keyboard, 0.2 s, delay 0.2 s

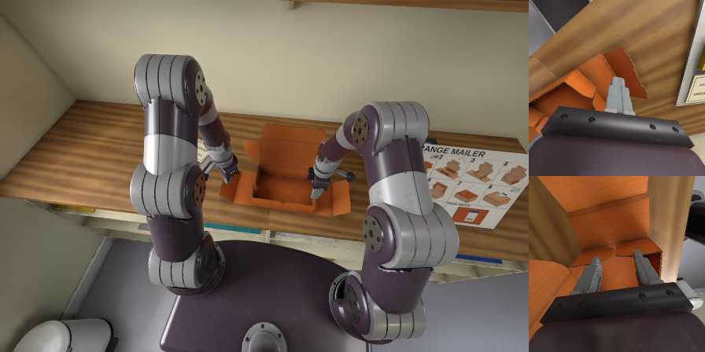R 198 707 392, 0 100 1, -17 1 -99, 57. L -136 678 413, 0 100 1, -66 -1 75, 0. Base. Head 12 58. Camera 788, 0 85 53, 100 0 0

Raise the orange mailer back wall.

L> a14 f8 w4 q8
